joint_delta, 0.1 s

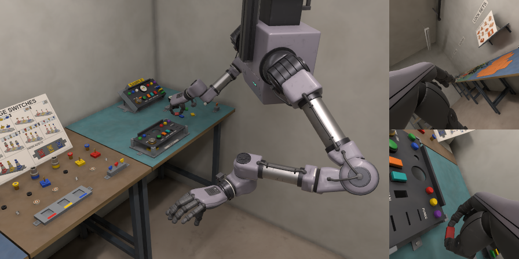R joints -46 54 101 -19 -37 70, 285 -579 102, -2 -37 -93, 97 -25 8, 8, tips 15 30 124, 22 63 125, 5 45 63, -12 42 56, -28 40 51. L joints -38 49 136 141 53 -96, 379 374 228, 60 22 -77, -72 -26 -64, 96, tips 15 12 123, 26 -105 124, 5 -106 125, -16 -106 122, -40 -102 103. Torso joints 605. Base. Camera 487 1156 981, -15 -86 -49, -99 17 1

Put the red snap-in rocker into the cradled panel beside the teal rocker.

R516497532588471497492t503516496i499484495m500500500r500499500l500500500 B500500500
